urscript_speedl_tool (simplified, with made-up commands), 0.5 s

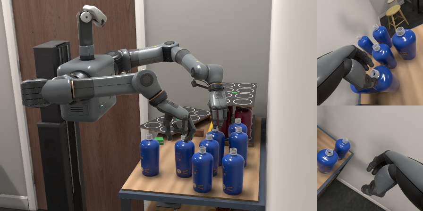R 51 520 1339, 0 100 0, 98 0 -21, 40, tips 17 18 124, 26 75 125, 6 75 124, -13 40 67. L 221 608 1707, 0 100 0, -12 0 99, 31, tips 17 -24 124, 26 -71 125, 6 -71 125, -13 -40 67. Base. Camera 803, -1 29 96, 100 3 0

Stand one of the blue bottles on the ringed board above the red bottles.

right: speedl(in_tool([0.000, 0.000, 0.000, 0.00, 0.00, 0.00]), a=5)
right: rq_move(148)
right: set_thumb([0.000, 0.000, 0.000])
right: set_index([0.000, 0.000, 0.000])
right: set_middle([0.000, 0.000, 0.000])
right: set_ring([0.000, 0.000, 0.000])
left: speedl(in_tool([0.001, 0.002, 0.031, 0.00, 0.00, 0.00]), a=5)
left: rq_move(189)
left: set_thumb([0.001, 0.001, 0.001])
left: set_index([0.001, 0.010, -0.001])
left: set_middle([0.000, 0.010, 0.001])
left: set_ring([0.000, -0.002, 0.000])
set_base([0.000, 0.000, 0.000])
